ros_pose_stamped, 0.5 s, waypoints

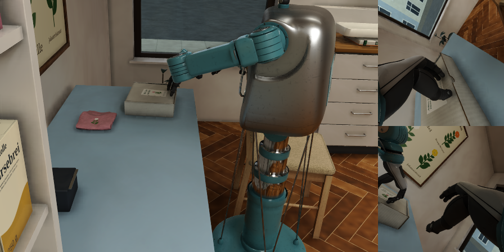R 403 -276 181, 79 6 -62, 61 4 79, 78, tips 15 0 124, 21 93 125, 4 93 125. L 521 -109 79, 30 11 -95, -48 88 -5, 40, tips 16 -19 125, 21 -74 126, 4 -74 125. Base. Camera -155 1398 710, 32 -84 -44, -92 -38 5
right_pose: {position: {x: 0.4033, y: -0.2761, z: 0.1810}, orientation: {x: 0.614, y: 0.657, z: 0.322, w: 0.298}}
right_gripper: {position: 0.0784}
right_thumb: {thumb_x: 0.0147, thumb_y: -0.0001, thumb_z: 0.1244}
right_index: {index_x: 0.0210, index_y: 0.0933, index_z: 0.1255}
right_middle: {middle_x: 0.0036, middle_y: 0.0934, middle_z: 0.1252}
left_pose: {position: {x: 0.5209, y: -0.1093, z: 0.0787}, orientation: {x: -0.246, y: 0.956, z: 0.017, w: 0.161}}
left_gripper: {position: 0.0400}
left_thumb: {thumb_x: 0.0160, thumb_y: -0.0190, thumb_z: 0.1249}
left_index: {index_x: 0.0212, index_y: -0.0738, index_z: 0.1256}
left_middle: {middle_x: 0.0042, middle_y: -0.0743, middle_z: 0.1253}
base: {forward: 0.0000, left: 0.0000, turn_left: 0.000}

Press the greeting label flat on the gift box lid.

right_pose: {position: {x: 0.4066, y: -0.2913, z: 0.1822}, orientation: {x: 0.639, y: 0.632, z: 0.310, w: 0.310}}
right_gripper: {position: 0.0782}
right_thumb: {thumb_x: 0.0147, thumb_y: -0.0001, thumb_z: 0.1245}
right_index: {index_x: 0.0209, index_y: 0.0935, index_z: 0.1254}
right_middle: {middle_x: 0.0037, middle_y: 0.0936, middle_z: 0.1252}
left_pose: {position: {x: 0.4965, y: -0.1200, z: 0.0773}, orientation: {x: -0.254, y: 0.954, z: 0.015, w: 0.158}}
left_gripper: {position: 0.0397}
left_thumb: {thumb_x: 0.0193, thumb_y: -0.0191, thumb_z: 0.1244}
left_index: {index_x: 0.0213, index_y: -0.0732, index_z: 0.1257}
left_middle: {middle_x: 0.0042, middle_y: -0.0739, middle_z: 0.1253}
base: {forward: 0.0000, left: -0.0001, turn_left: 0.000}
